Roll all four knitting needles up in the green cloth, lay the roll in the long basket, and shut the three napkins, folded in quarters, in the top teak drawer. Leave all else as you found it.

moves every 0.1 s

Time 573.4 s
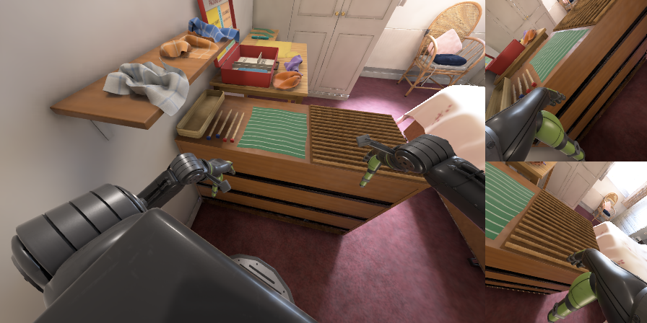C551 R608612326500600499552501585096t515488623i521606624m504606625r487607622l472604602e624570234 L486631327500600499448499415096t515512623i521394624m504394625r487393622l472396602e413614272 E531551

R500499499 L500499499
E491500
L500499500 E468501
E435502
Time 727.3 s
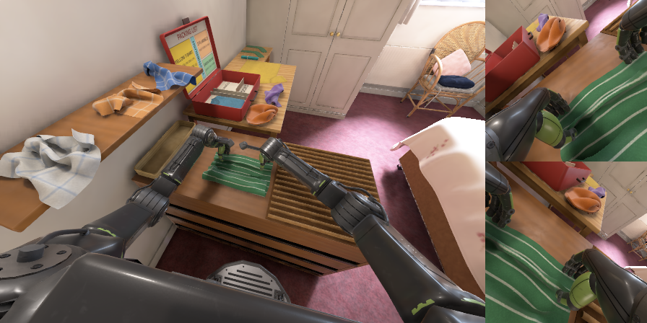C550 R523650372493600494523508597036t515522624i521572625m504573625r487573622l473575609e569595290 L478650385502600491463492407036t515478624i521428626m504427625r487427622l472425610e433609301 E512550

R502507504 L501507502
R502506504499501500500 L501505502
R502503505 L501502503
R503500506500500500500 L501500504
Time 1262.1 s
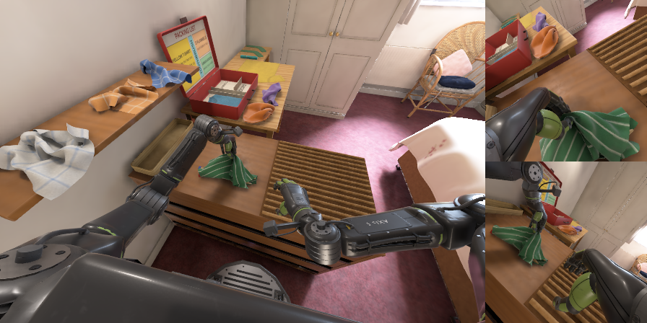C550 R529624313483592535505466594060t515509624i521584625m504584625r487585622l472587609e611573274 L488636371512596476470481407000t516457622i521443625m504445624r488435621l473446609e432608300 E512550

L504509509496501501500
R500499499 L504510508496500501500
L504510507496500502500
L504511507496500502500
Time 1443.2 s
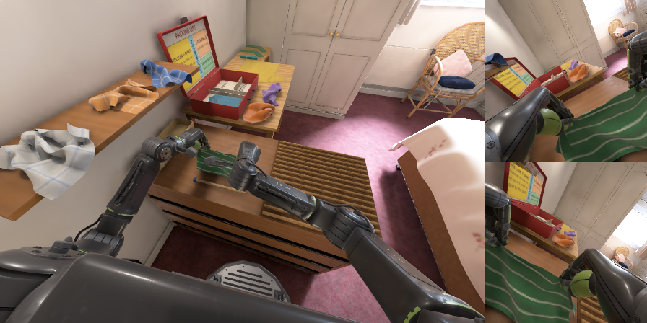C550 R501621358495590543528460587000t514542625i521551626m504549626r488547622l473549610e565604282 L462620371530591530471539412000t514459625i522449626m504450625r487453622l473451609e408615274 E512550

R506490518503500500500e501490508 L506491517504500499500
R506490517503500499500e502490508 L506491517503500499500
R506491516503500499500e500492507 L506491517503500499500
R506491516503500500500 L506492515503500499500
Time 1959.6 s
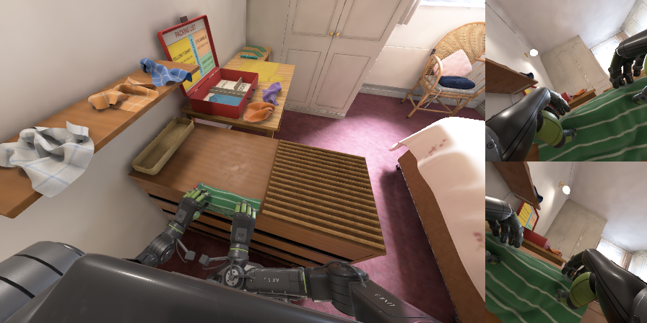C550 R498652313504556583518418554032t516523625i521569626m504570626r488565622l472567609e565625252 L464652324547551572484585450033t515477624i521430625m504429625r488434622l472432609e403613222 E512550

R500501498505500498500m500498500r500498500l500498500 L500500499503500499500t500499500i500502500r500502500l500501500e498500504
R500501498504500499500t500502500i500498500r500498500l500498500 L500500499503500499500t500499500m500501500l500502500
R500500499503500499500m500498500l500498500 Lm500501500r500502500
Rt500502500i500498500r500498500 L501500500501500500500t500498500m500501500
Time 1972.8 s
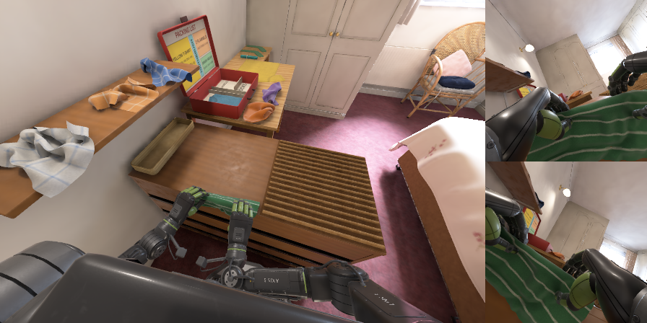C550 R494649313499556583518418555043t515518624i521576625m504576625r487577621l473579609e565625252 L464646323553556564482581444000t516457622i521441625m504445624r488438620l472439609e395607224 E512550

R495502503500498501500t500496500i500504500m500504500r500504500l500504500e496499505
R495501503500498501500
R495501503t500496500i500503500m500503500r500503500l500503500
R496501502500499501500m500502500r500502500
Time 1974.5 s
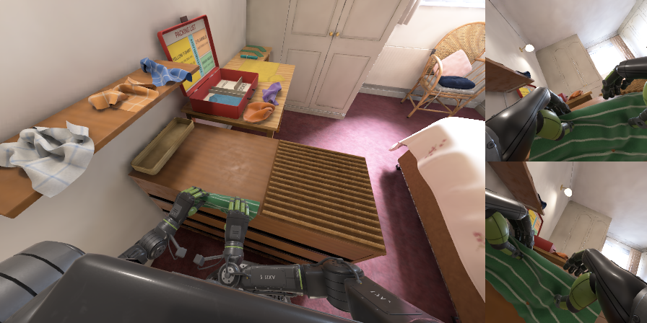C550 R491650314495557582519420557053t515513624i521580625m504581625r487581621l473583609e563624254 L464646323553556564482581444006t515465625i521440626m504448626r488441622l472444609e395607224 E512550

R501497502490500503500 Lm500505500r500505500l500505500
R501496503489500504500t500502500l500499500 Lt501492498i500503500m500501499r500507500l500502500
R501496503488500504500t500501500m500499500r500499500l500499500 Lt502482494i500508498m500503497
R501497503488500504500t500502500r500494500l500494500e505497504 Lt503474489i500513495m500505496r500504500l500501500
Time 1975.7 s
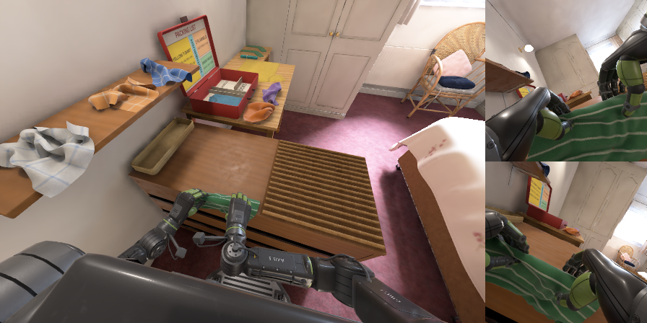C550 R491648316485584553528452583042t515519625i521575625m504575625r487576622l473576610e567623255 L464646323553556564481581444000t516462624i520442625m505451625r487450622l472448609e395607224 E512550

R501499500496500501500t500503500i500497500m500497500r500496500l500498500
R501500501497500501500t500504500i500496500m500495500r500495500l500497500
R501500501498500501500t500504500
Rt500504500i500496500m500495500r500495500l500496500
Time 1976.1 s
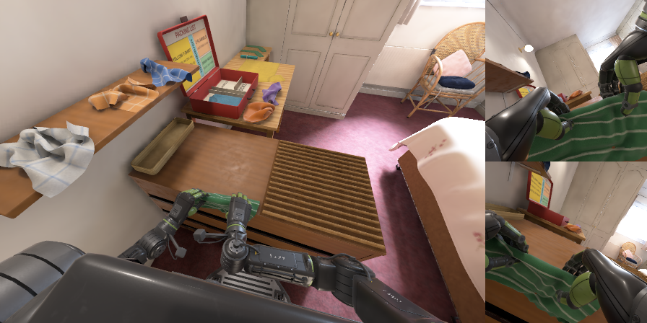C550 R491649316484586549528456585035t515522625i521572625m504572626r487573622l473574610e567623255 L464646323553556564481581444000t516461624i520443625m505451625r487450622l472448609e395607224 E512550

Rt500501500i500499500m500499500r500493500l500495500
Rt500504500i500496500m500496500r500495499l500497500
R500500499501500500500t500502500i500499500m500499500r500494499l500495500
Rm500499500r500495499l500495500
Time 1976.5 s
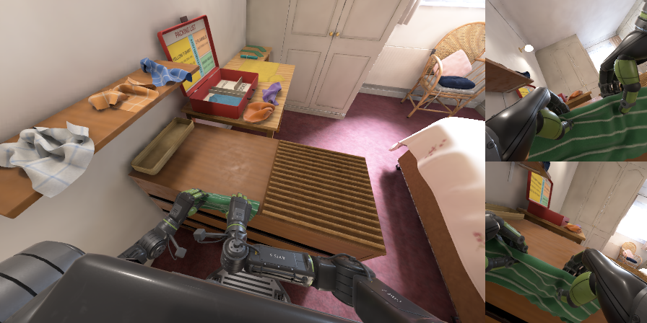C550 R491648316484586549528456585027t515526625i521568625m504568626r487568622l473569610e567623255 L464646323553556564481581444000t516461624i520444625m505451625r487450622l472448609e395607225 E512550

Rt500501500i500499500m500499500r500495500l500495500
R501500500501500500500t500502500i500499500 L501499501500499499500
Rr501497500
R501500499i500499500m500499499r501497500l500497499
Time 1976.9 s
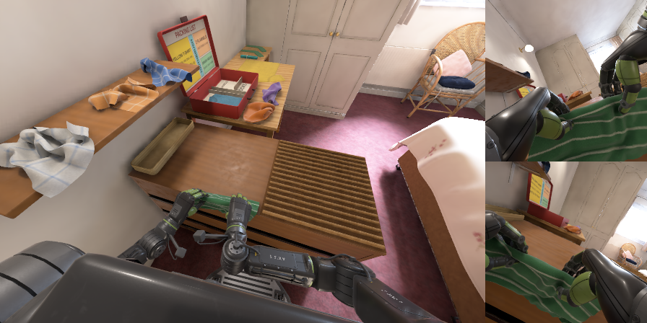C550 R491648316484585550528455585025t515527625i521567625m504567626r487564622l473566610e567623255 L464646323553556564482581445000t516461624i520445624m505451625r487450622l472448609e395607225 E512550

Rt500501499m500498499
Rm500499500r500497499
R500500500t500501500l500498500
hold
Rt500504500i500498500m500499500
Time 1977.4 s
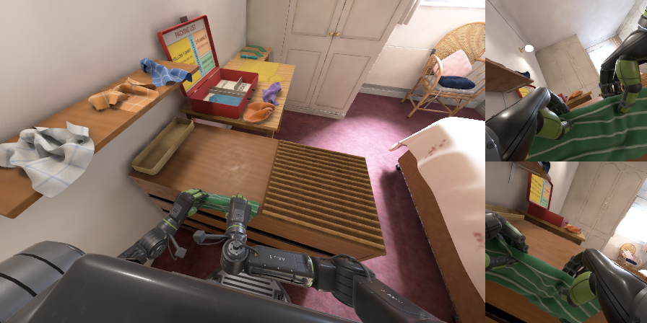C550 R491648315484585550528455585022t516529624i521567625m504565625r487562622l472564609e567623255 L464646323553556564481581445000t516461624i520445624m505451625r487450622l472448610e395607225 E512550

Rt501514496i500492498m500496499
Rt502523492i500488497m500493498r500498500l500498500
Rt502521492i500488497m500493498r500497500l500497500
Rm500494498r500497500l500498500
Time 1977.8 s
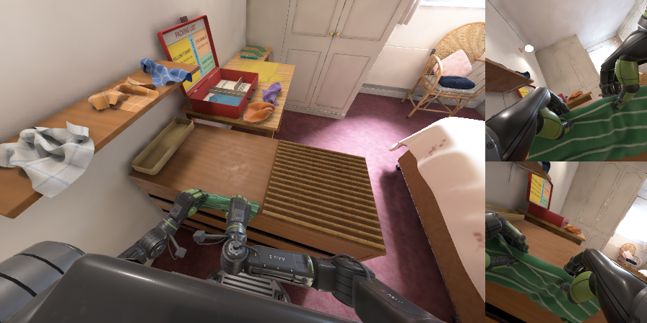C550 R491648315484585550528455585007t516540621i521562624m504562624r487562622l472564609e567623255 L464646323554556564481581445000t516461624i520445624m505451625r487450622l472448609e395607225 E512550

Ri499489496r500496499l500497499
Rt501516493i499489496m501494498
hold
hold
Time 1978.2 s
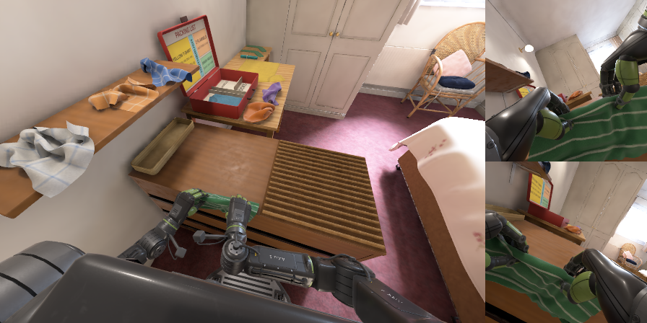C550 R491648315484585550527455585006t516540622i521561624m504560624r487560622l472564609e567623255 L464646323553556564481581445000t516461624i520445624m505451625r487450622l472448610e395607225 E512550

Ri500489496
Rt502517493m500494498r500497500
hold
Rr501496499
Ri499488496
hold
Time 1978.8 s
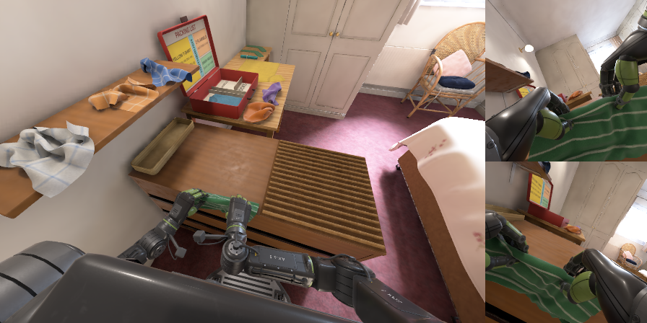C550 R491648315484585550527455585006t516540622i521561624m504560624r487560622l472563609e567623255 L464646323553556564481581445000t516461624i520445624m505451625r487450622l472448610e395607225 E512550

Rr501495498
hold
Rm500494498l500499500
hold
hold
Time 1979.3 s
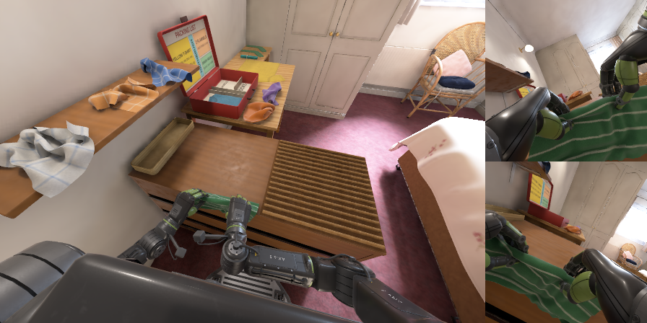C550 R491648315484585550528455585006t516539622i521560624m504560624r488559622l472563609e567623255 L464646323553556564482581445000t516461624i520445624m505451625r487450622l472448610e395607225 E512550

hold
hold
hold
R501498500 L501498501499499500500
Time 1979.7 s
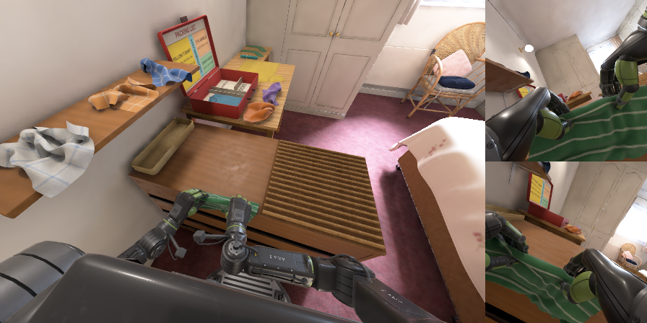C550 R491648316484585550528455585006t516539622i521560624m504560624r488559622l472563609e567623255 L464646323553556564481581445000t516461624i520445624m505451625r487450622l472448610e395607225 E512550

R501497500 L501497502498499500500
R501496501 L501496502497499500500
R501495501t501518493 L502495502497499500500
R501494501r500497499 L502494502497499500500
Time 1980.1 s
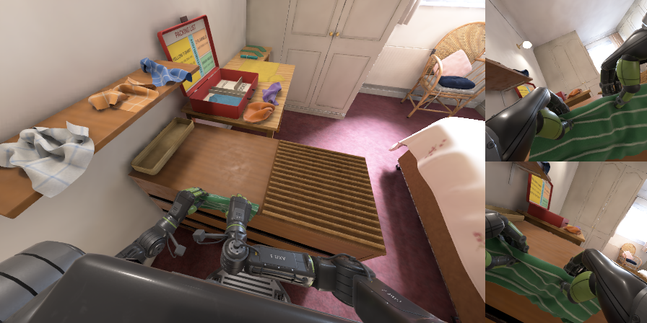C550 R491647316484585550528455585004t516540622i521560624m504559624r488558622l472563609e567623255 L464644323553559561481578441000t516461624i520445624m505451625r487451622l472448610e395607224 E512550

R501494501 L501494502497499501500
R501493501e500498505 L501494502496500501500
R501493502m500495498r500497499 L501494502496500501500
R501493502501501500500 L501494502496499501500
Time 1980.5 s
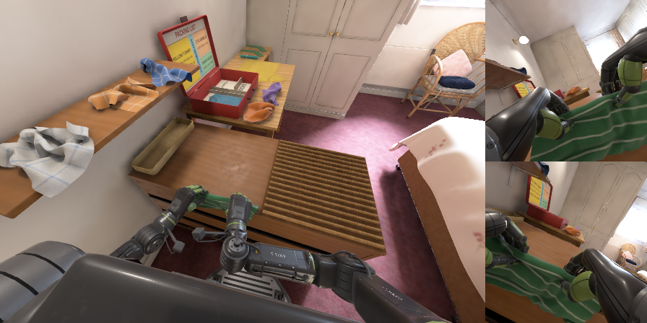C550 R491644316484585550528455585002t516542622i521560625m504558624r488557621l472563609e568622257 L464642324552563557479575437000t516461624i520445624m505450625r487451622l472448609e394606224 E512550

R501493501 L502494502495499501500
R502492501r500498499 L502493502495499501500
R502493502i499488496 L502493502496499502500
R501493502l501499500 L502493503496499502500
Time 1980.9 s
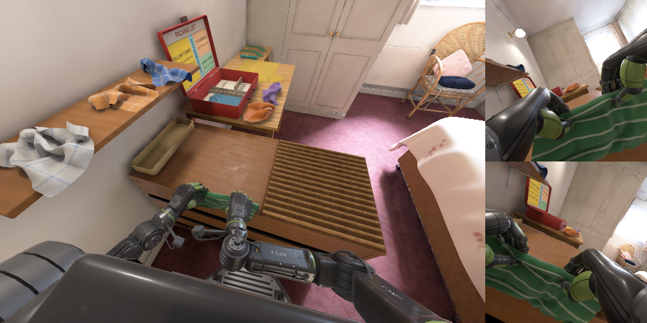C550 R491641317484585551528454584001t516543621i520560625m504557624r488556621l472563609e567622257 L465640325550568553478570432000t516461624i520445624m505450625r487451622l472449609e395606223 E512550

R501491502 L502492503495500502500
R501490502499500500500m501496499 L502491503495500502500
R501490503t502515493l500499500 L502491504495499502500
R502489503499500501500t502512495i500489497m500497499 L502490504495499502500
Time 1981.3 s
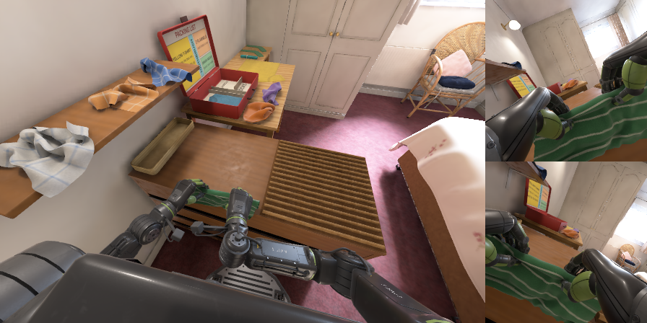C550 R492637318484585550528455585001t516543621i520561625m505557624r488556621l473562609e567621259 L465636326548573548476564427000t516461624i520444624m505450625r487451622l472448609e396607223 E512550

R502489503498500501500t502513495m500496499 L502490504495500502500
R502490504t502515494i500487496l500499500 L502490505494500502500
R502490504499500501500t502516493m500495498e500496507 L502490505494499502500
R502491504498500501500t502517493i500486495l500499500 L503491505495499502500
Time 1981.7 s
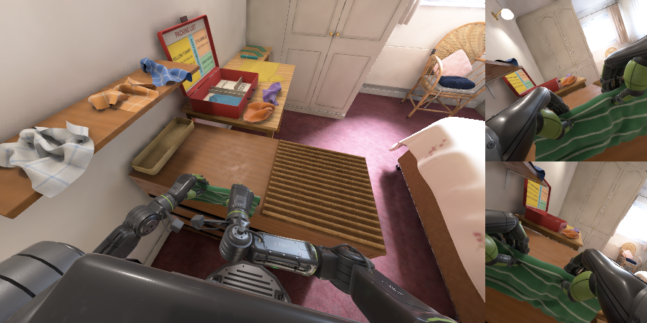C550 R491633321483586548529458586001t516543622i520560625m504556624r488555621l473562609e566620263 L464632329546579541475556421000t516461624i520444624m505450625r487451622l471448610e396609226 E512550

R502492505l500498500 L503492506495499502500
R502493505499500501500 L503494506495500501500
R502493506498500501500 L503494507495500501500
R503493507l500498499 L504494508495499502500
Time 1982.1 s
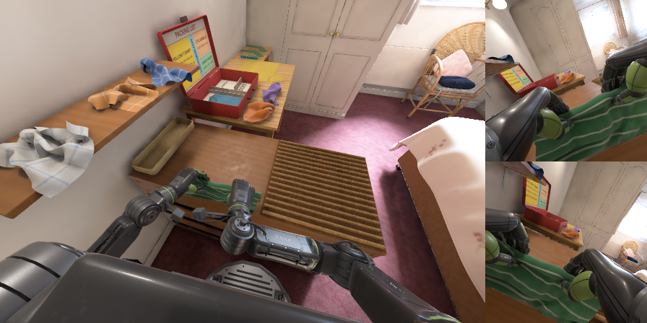C550 R492630324482588545529461587000t516543622i521560625m504556624r488555621l473561609e566619265 L465630332544582535473550417000t516461624i520444624m505450625r487451622l471448610e397611231 E512550

R503493508499500501500 L504494509495499502500
R503494509498500501500 L504495510495500502500e505507519
R503495509 L504495511495500502500e504507520
R503495509499501501500 L504495511495499502500e504506520
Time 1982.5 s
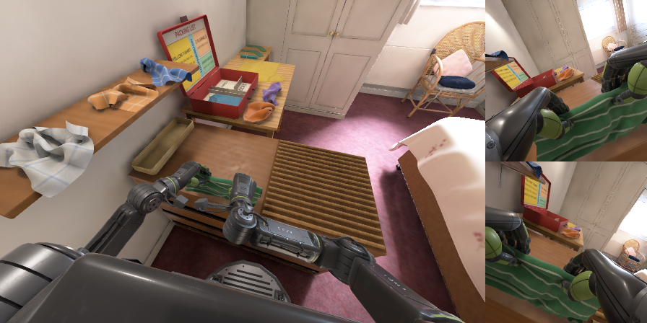C550 R493628328482588543529463588000t516543622i521560625m504556624r488555620l472560609e567617267 L467628336542586529472542414000t516461624i520444624m505450625r487451622l471448610e398614239 E512550

R503495509499501501500 L504496510495499502500e504504520
R503495508498500500500 L503496509496499502500e504503518
R503496507 L503496508496499502500e503503516
R502496506499500501500 L503496506497499501500e503502513
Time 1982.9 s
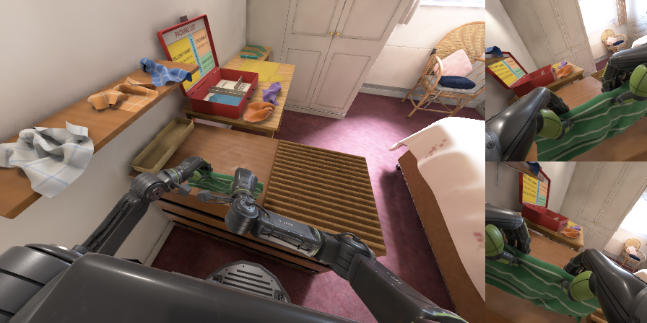C550 R494627331481589541529465589000t516543622i521560625m504556624r488555620l472560609e567616268 L468627340540589523471536411000t516461624i520445624m505450625r487451622l471447610e399615247 E512550

R502497504 L502497505498499501500e503501510
R501498501 Le502501505
hold
L501499500
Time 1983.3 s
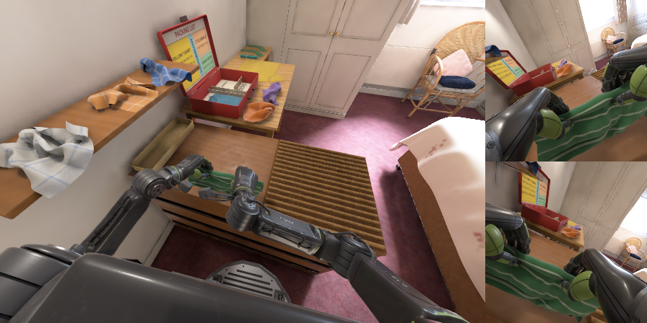C550 R494626332481589541530466589000t515543622i521560625m504556624r488555620l472560609e567616269 L468626341540589522471535411000t516461624i520445624m505450625r487451622l471447610e400615250 E512550

hold
hold
Ri499486495
hold
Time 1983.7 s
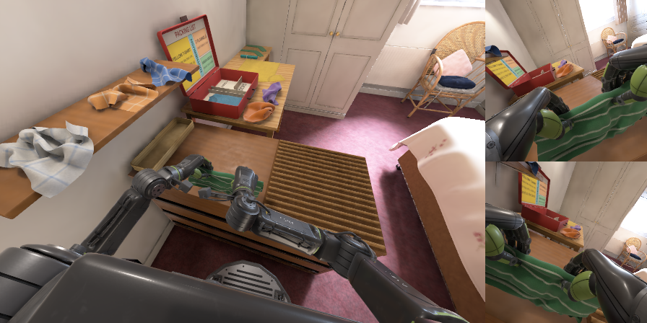C550 R494626332481589541530466589000t515543622i520560625m504556624r488555620l472560609e567616269 L468626341540589522471535411000t516461624i520445624m505450625r487451622l471447610e400615250 E512550

hold
R499498503499499500500t502515494i500487496 L498498502499498500500
R497497508498497500500t502517492i500486495 L496498504498496500500
R495497511498495500500i500485495m501495498 L494498506497494501500
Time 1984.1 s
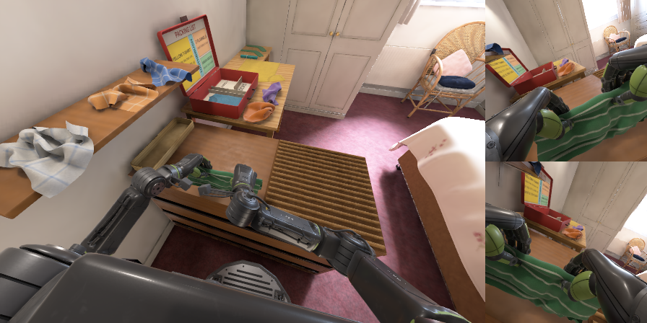C550 R493626334480590538527467591000t515543622i520560625m504556624r488555620l472560609e566615270 L466626342539590521474533409000t516461624i520444624m505450625r487451622l471447610e400615251 E512550

R495497512498495501500t502514494i500487496 L493497507497494501500
R494497513497494501500t502516493i500486495 L492497508497494501500
R494497515497494501500t502517492i500485495m500495498 L492497508497493501500
R493496515497494501500 L491496509497492501500
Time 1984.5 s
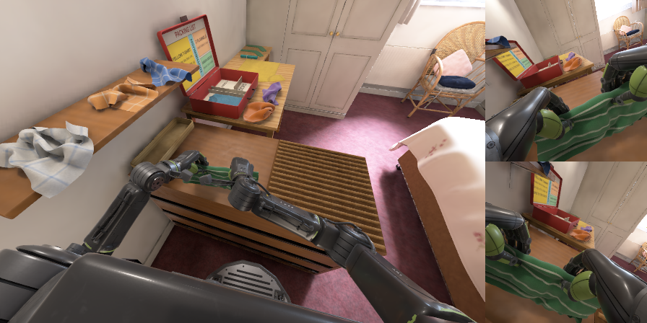C550 R490626340475591532519472594000t516543622i521560625m504556624r488555620l473560609e566612274 L463625345536591521482528406000t517461624i520444624m505450625r487451622l471447610e402616253 E512550

R493496516497493501500e499488513 L491496509497492501500
R493496516497493501500t502518492 L491497508497492501500
R493497515497493501500 L491497508497492500500
R493497514497494500500 L491498508496493500500
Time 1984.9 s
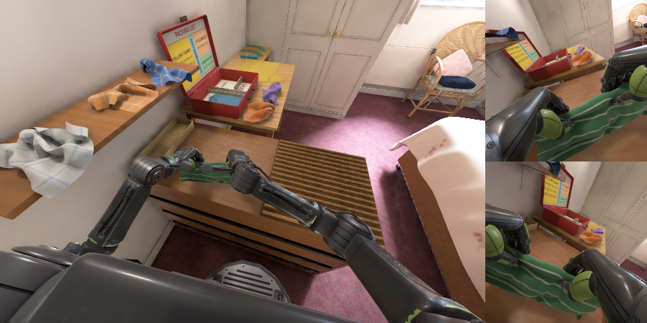C550 R486625347471593524508477597000t516543622i522560626m504556624r488555620l473560609e565608279 L458625349533592520492523403000t517461624i520444624m505450625r487451622l471447610e404617256 E512550

R493497514497494500500 L491497508497493501500
R493497514497494500500m500495498 L492497507497493501500
R493498513497493501500 L492498506497493500500
R492498513497493501500l500499500 L491498506497492500500
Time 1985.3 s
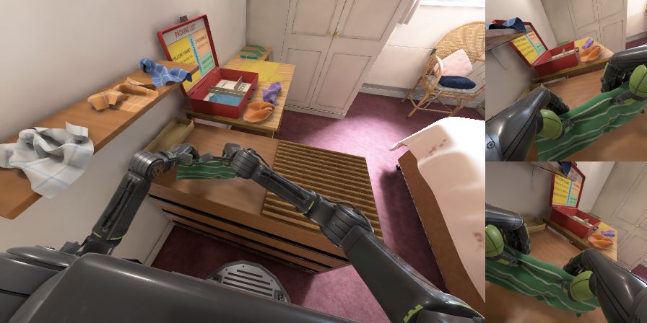C550 R482625353469594516498482598000t516543622i522560626m504555625r488555620l473560609e563603283 L454625352531593518502519402000t517461624i520444624m505450625r487451622l471447610e405617260 E512550

R491498514498493500500 L491498506497492500500
R491497514498493500500e496482515 L491498506497492500500
R491497514497493500500e498476518 L491498506497492500500
R491497514497493499500e497474518 L491498506497492500500
